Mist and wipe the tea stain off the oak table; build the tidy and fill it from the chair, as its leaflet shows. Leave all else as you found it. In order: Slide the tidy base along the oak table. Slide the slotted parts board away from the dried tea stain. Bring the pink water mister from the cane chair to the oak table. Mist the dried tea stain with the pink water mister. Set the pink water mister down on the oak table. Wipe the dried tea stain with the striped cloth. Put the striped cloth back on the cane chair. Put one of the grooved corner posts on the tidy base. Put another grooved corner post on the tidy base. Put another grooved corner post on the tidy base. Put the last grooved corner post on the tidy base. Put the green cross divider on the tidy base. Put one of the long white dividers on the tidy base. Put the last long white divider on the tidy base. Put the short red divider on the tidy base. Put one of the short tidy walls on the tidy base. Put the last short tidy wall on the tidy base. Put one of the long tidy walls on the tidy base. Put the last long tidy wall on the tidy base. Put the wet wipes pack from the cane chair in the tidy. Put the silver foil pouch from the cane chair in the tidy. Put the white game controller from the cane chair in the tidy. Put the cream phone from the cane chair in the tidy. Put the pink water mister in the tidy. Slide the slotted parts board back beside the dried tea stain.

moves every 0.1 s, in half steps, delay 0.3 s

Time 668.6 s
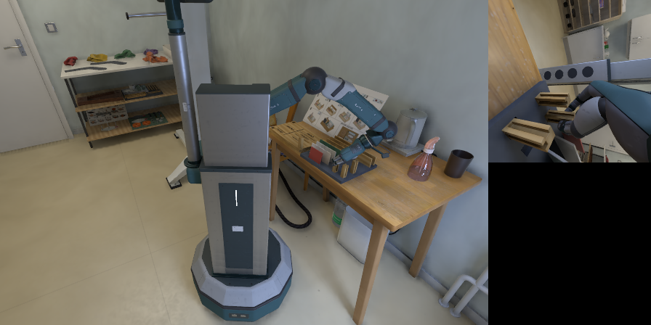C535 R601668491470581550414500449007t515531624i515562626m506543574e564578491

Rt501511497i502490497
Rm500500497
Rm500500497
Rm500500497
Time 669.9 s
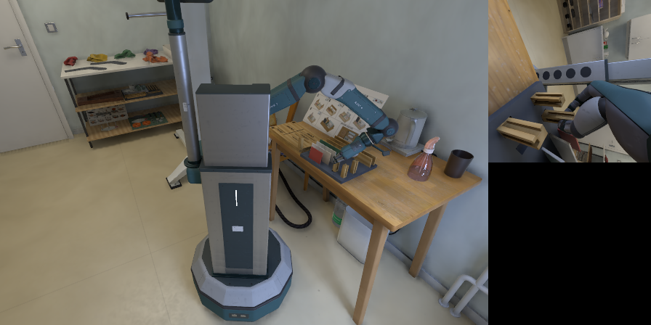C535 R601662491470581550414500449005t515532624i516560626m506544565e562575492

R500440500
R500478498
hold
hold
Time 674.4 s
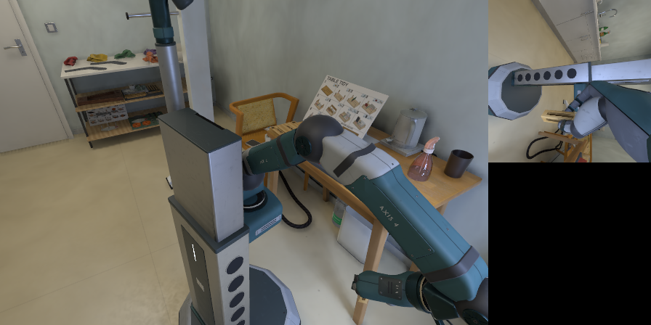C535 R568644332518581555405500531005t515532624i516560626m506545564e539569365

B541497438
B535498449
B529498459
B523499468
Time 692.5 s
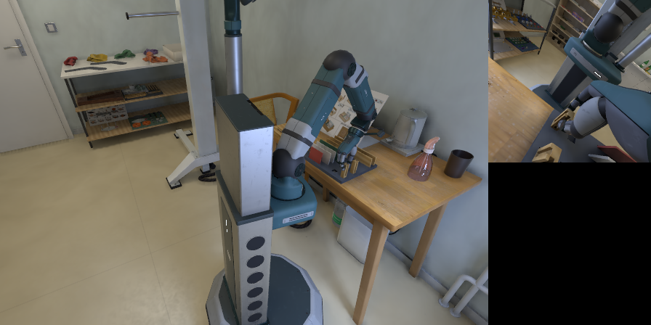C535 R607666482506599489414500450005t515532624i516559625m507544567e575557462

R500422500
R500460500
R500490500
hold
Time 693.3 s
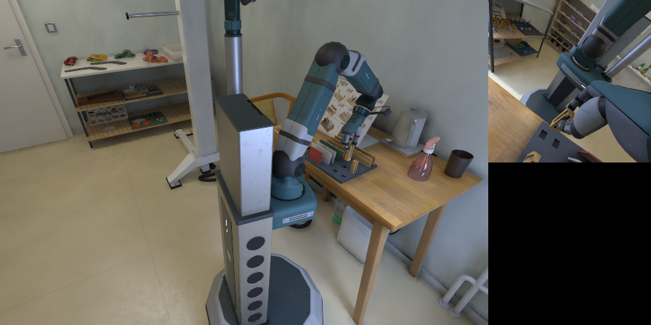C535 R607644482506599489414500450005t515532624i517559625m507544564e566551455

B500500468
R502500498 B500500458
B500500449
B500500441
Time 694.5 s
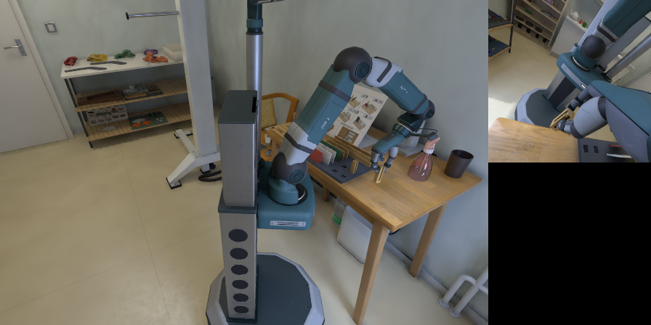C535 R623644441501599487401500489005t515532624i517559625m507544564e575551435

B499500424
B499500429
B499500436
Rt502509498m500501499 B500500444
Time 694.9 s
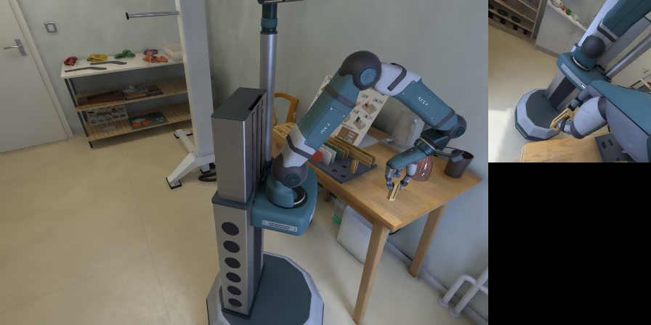C535 R624644417498599488401500513005t515532624i517559625m507544564e576551422

B500500453
B499500462
R500500502 B499500473
B499499484
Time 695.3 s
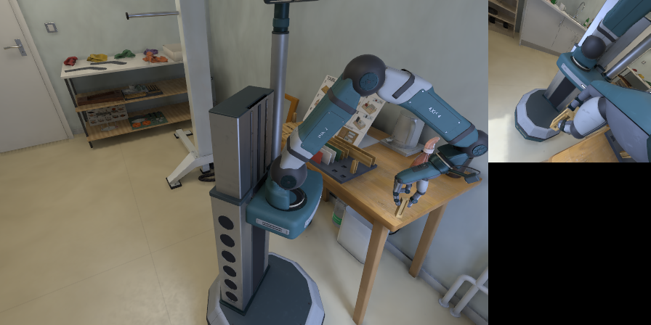C535 R621644399496599488405500531005t516532624i517559625m507545563e575551412

R502500502 B499499494
B492499498
B482500498
B470500493
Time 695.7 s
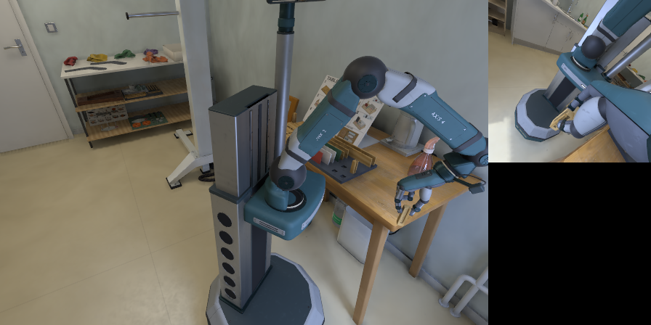C535 R619644392495599488407500537006t516532624i517559625m507545563e573551408

B460500489
B450501487
B443501485
B437501486
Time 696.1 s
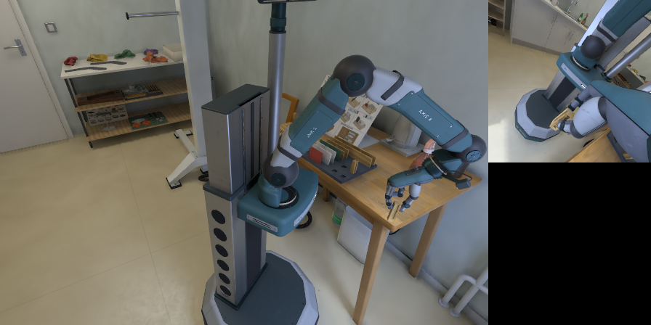C535 R610644398495599488407500537006t516532624i517559625m507545563e564551414

B433501487
B430502486
B430502486
B433502488
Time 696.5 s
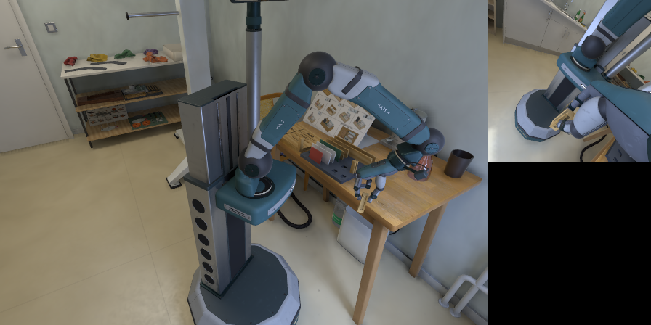C535 R588644410495599488408500539006t516532624i517559625m507545563e542551427

B437502490
B443502492
B451502494
B461501497
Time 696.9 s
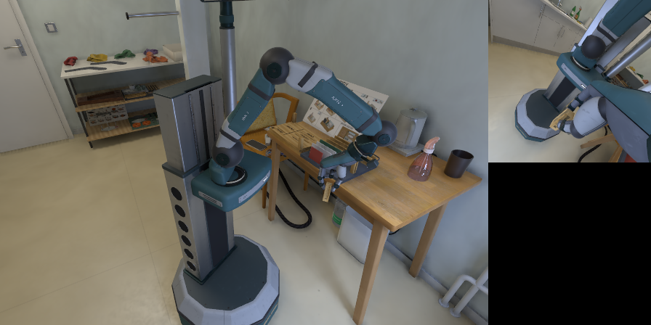C535 R567644422494599489409500542006t516532624i517559625m507545563e524551438

B471501499
B482501500
hold
hold
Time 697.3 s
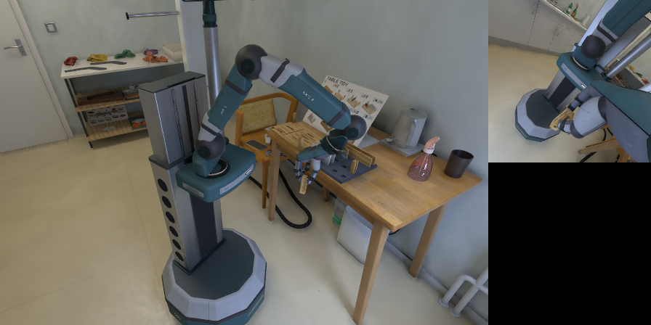C535 R550644431494599489410500544006t516532624i517559625m507545563e507551449

hold
hold
R530500526480512492500 B500500500
R565502553462524484500
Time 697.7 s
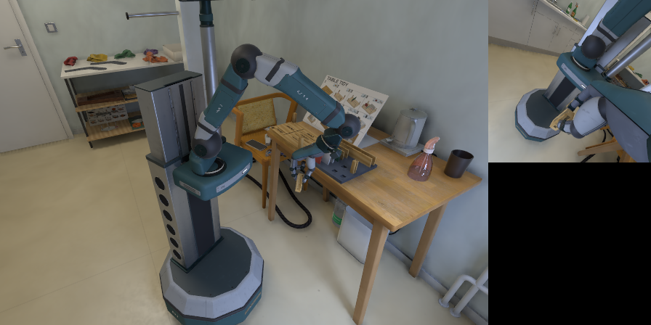C535 R548644433494599489410500544006t516532624i517559625m507545563e503551452

R579504569456534479500
R579504565460538474500
R577504563466542470500
R575504567470544468500
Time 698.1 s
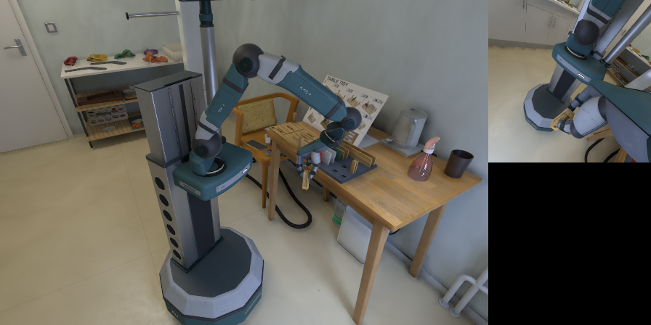C535 R557644440499596472416514552006t516532624i517559625m507545563e505551455

R573502573476548468500
R571502577480550468500
R567502581486550468500
R565502583492550468500
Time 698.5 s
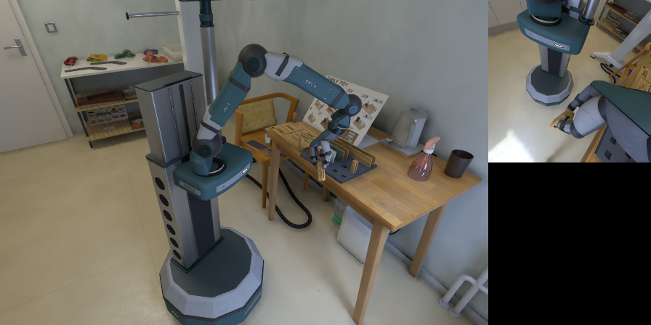C535 R573645454504586449441544568006t516532624i517559625m507545563e508553462

R561502587496550468500
R555502591500552468500
R551502593504552468500
R547500595510550470500
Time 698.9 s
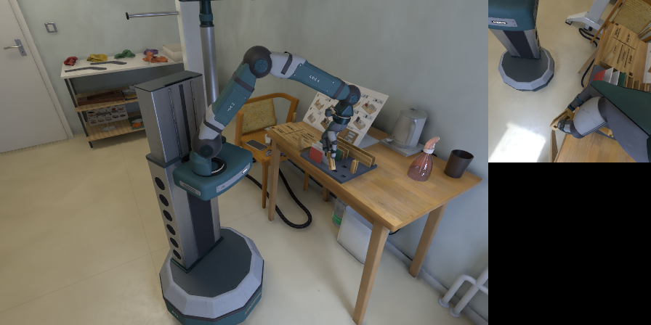C535 R586645472502580440479559578006t516532624i517559625m507545563e512555469

R541500600512548472500
R535500602516548474500
R531498604520548476500
R525500604524546478500
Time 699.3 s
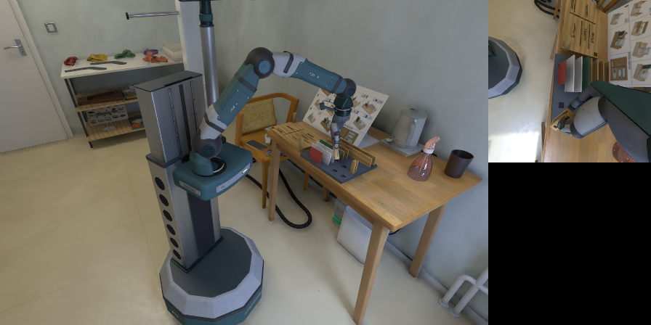C535 R596645491496582443521557580006t516532624i517559625m507545563e514557476

R521500606526546480500
R515498606528544482500
R511498606532542484500
R507500606534540486500
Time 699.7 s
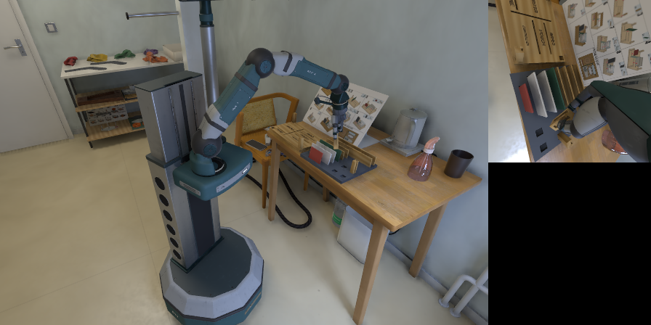C535 R602646513493590457555540574006t516532624i517559625m507545563e515559481

R503500608536538488500
R499500608538536490500
R499500606540536492500
R499502598538532496500
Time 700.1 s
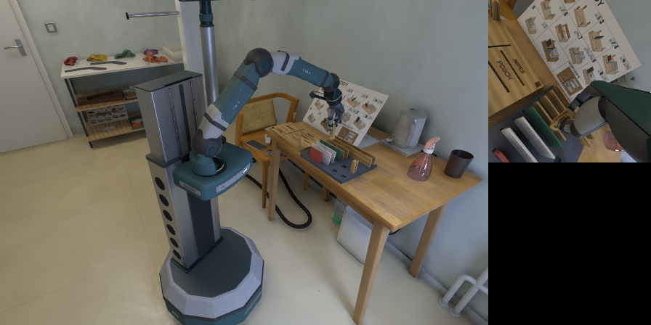C535 R605646535493598480578518560006t516532624i517559625m507545563e514560487

R499502564526520498500
R498500526512508498500
hold
hold
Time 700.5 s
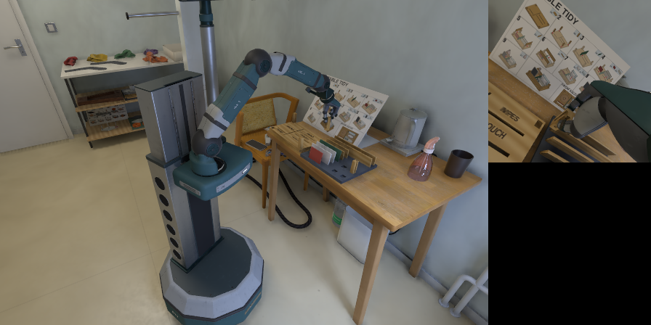C535 R605646557495600508591501542006t516532624i517559625m507545563e513562494

hold
Rt501510497
R498512504500498500500
R496536512498496502500i501492498
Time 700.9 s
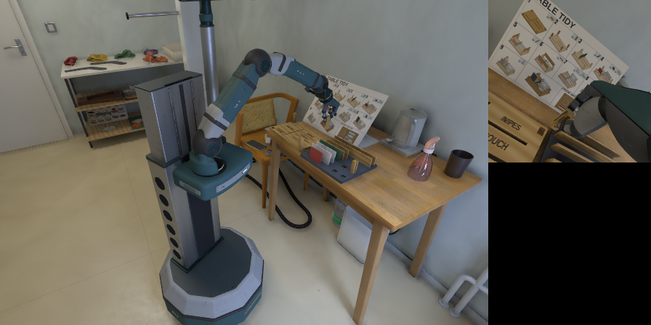C535 R605646558496599510591500541006t516532624i517559625m507545563e512562494

R498556514498496502500
R500564508
R498560500
R498548498
R500530500
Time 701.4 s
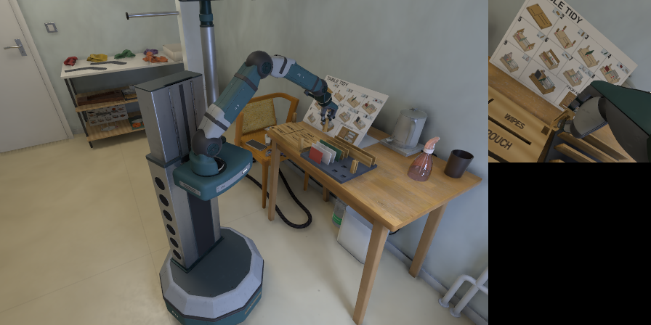C535 R604652560495599509591501543005t516532624i516560625m507545563e515564496

R500514500
hold
hold
hold
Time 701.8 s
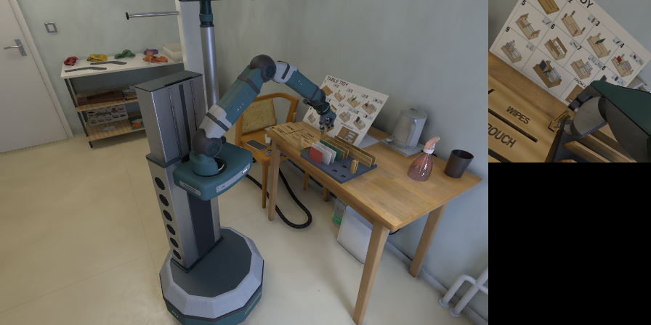C535 R604663560495599509590501543005t516533624i516560626m507545563e518568498

R500502498502498496500
R498506498504498492500
R496510498t500509498i500490497
R498512500
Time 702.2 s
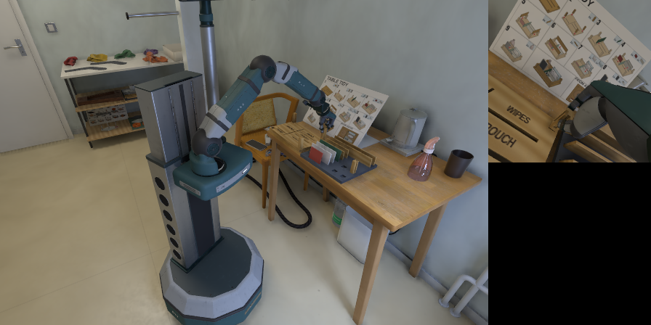C535 R604663560496599509590500543005t516533624i516560626m507545563e517568498

R500514500
R500514498
R500514498500500500500
R500508498
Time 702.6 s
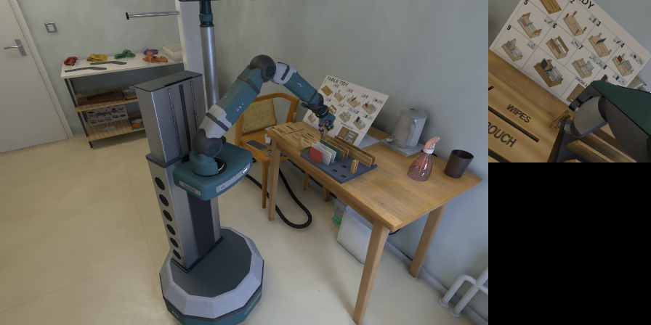C535 R604665560499599511590496543005t516533624i515560626m507545563e517568498

hold
hold
R500496500
R498488502
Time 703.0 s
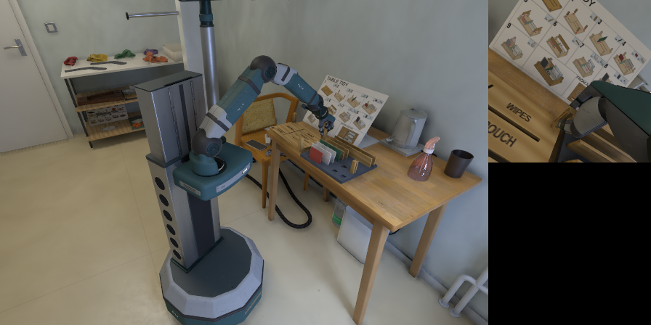C535 R604666560499599511590496543005t516533624i515560626m507545563e518568498

R498488502
hold
hold
hold
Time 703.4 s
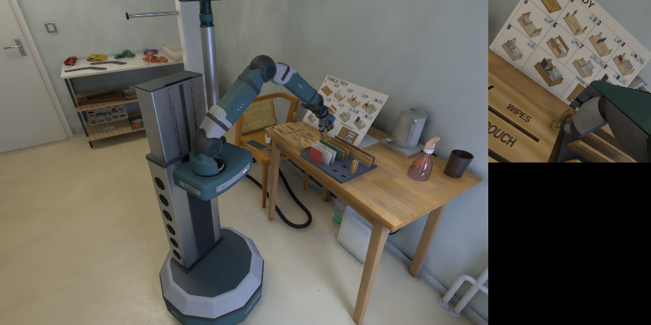C535 R604665560499599511590496543005t516533624i515560626m507545563e517568498

R500502500500498496500
R500506500502498494500
R500508500
R500508500
R500508500
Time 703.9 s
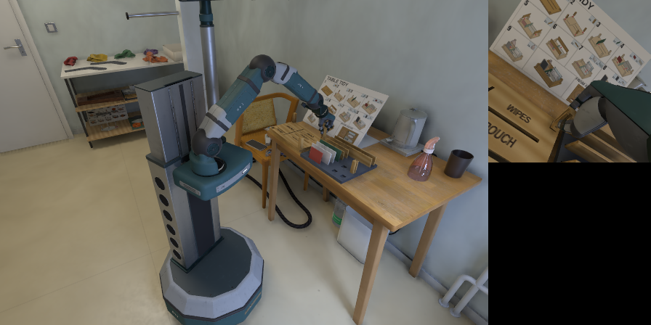C535 R604665560500599511590495544005t516533624i515560626m507545563e517568498

R500508500
hold
hold
hold
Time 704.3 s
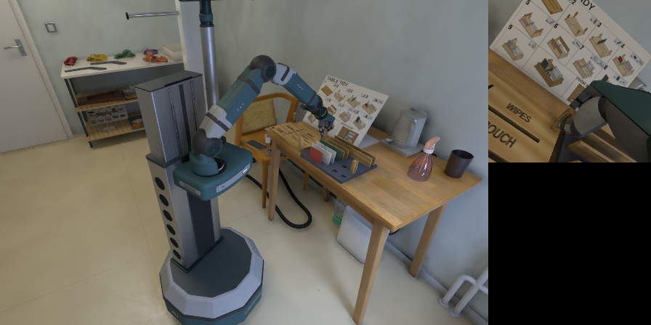C535 R604666560501599512589494544005t516533624i516560626m507545563e517568498

hold
R500504498
R500508498
R500508498
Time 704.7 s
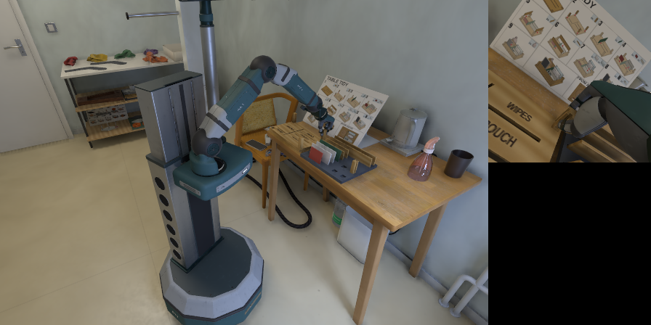C535 R604667560501599512589494544005t516533624i515560626m507545563e518568498

Rt500509497
R500500498
hold
hold
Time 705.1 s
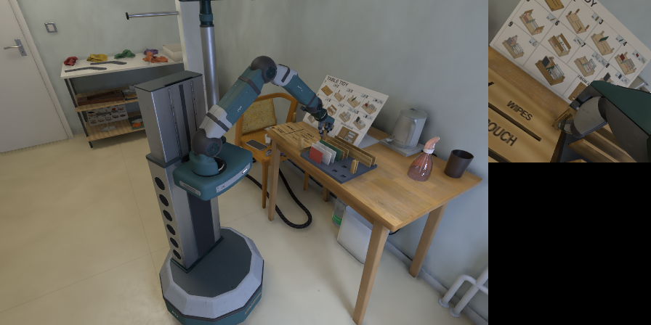C535 R604668560501599512590494544005t516533624i515560626m507545563e518569498

hold
R500502500t500504499i501495499
Rt500500501i500499500
R500502500t500498500i500502500
Rt500496500i499504500
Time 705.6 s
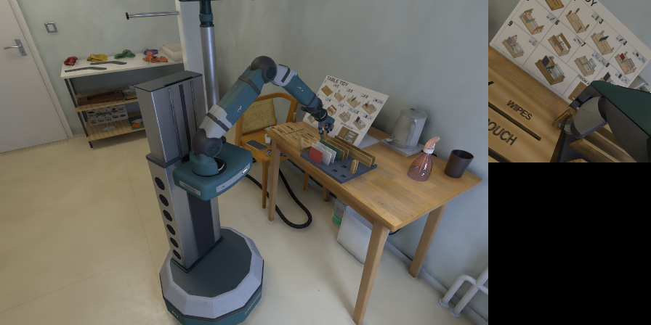C535 R604668560501599511590494544005t515533624i515560626m507545563e518569498

Rt500493499i499509499m500500502
Rt500493500m500497504
Rt500497500i500504500m500499505
Rm499499507
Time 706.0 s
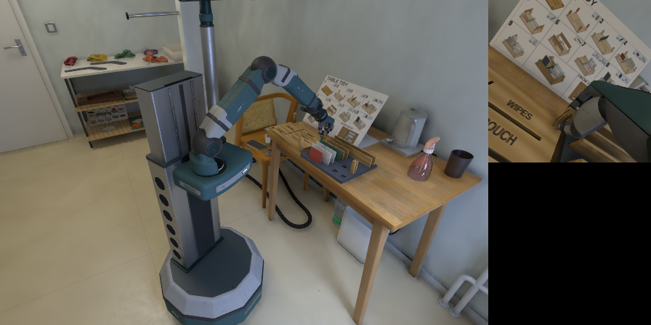C535 R604669560501599512590494544009t515530624i515562626m507545563e518569498

R500488500m499500506
R500466500m500500502
R502440494500500498500m500500502
R506420482498500498500m500500502
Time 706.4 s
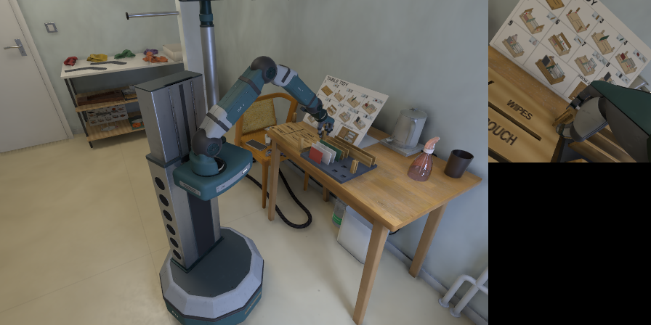C535 R604669560501599511590494544016t515525624i515569626m506543569e518569498

R514430458494500498500
R523464428488498494500m500500502
R531494406486498494500m500501502
R535502398484498494500
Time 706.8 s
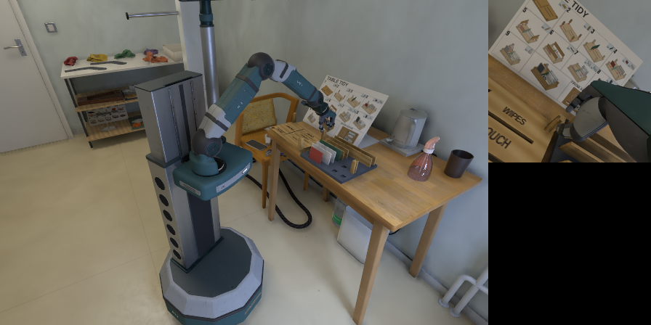C535 R605656557502599511589493544016t515525624i515569626m506543572e514563494

R533502396484498494500
R531504394484498494500
R527504392484498494500
R523504390482496494500
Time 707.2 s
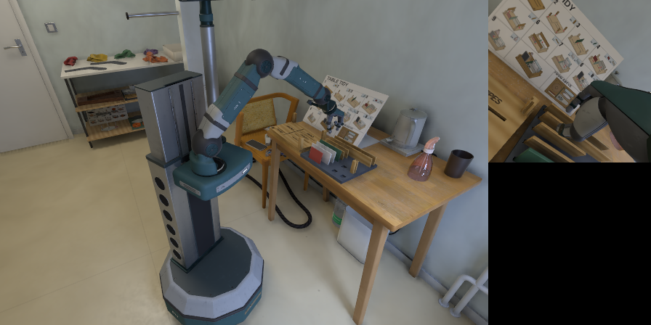C535 R611654541506600502589494546016t515525624i515569626m506543574e514561488

R519504390482496494500
R517504390482498496500
R515504390484498498500
R513504390482498498500
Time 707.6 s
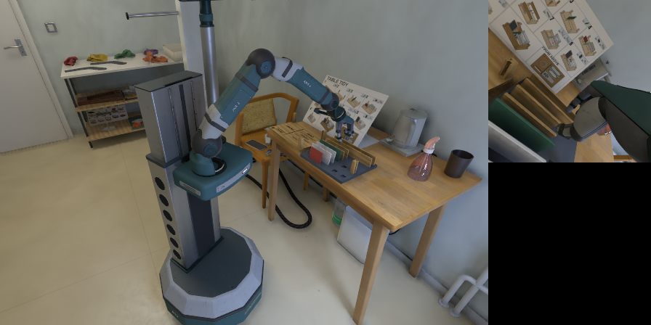C535 R616655519511599491587495548016t515525624i515569626m506544574e515559481

R509504412486498498500
R505500452
hold
hold
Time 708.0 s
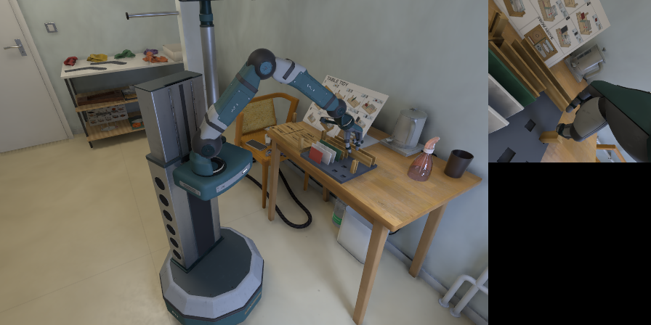C535 R619655496513597479587499550016t515525624i515569626m506544574e516558474

hold
R500500498
hold
hold
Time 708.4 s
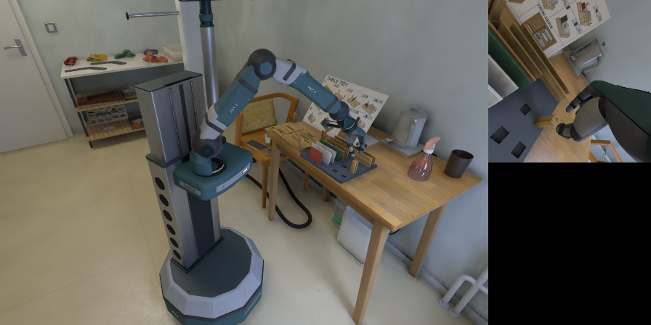C535 R620655490514596476586500550016t515525624i515569626m506544574e516558472

hold
R500524498498498498500
R498546498
R498550500498498498500
R500536500
R500530500
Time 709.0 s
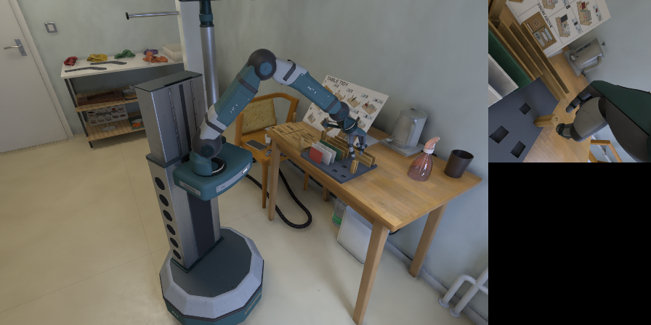C535 R620657490514596475586500551016t515525624i515569626m506544574e516558472

R500528500
R498518500
hold
hold
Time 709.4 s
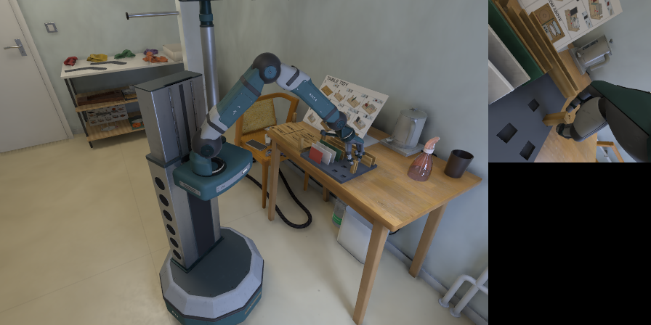C535 R620666490515596475586500552016t515525624i515569626m506544574e520561473

hold
Rt500504501i500494500
hold
Rt500505500i500494500
Rt500506500i501493500
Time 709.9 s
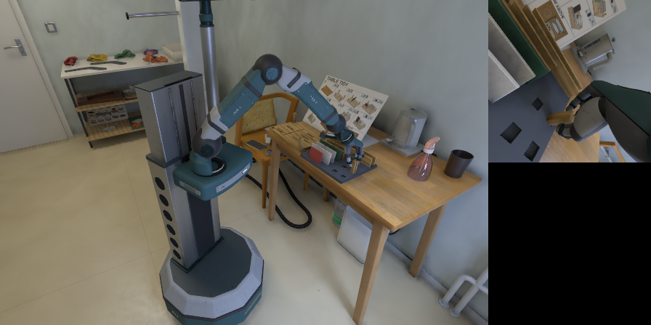C535 R620668490515596475586500552016t515525624i515569626m506544574e521562473

Rt500506500i501494500
Rt500505500i501493500
R500500500t500503498i500495498m500500499
Rt501507497i501492497m500500497
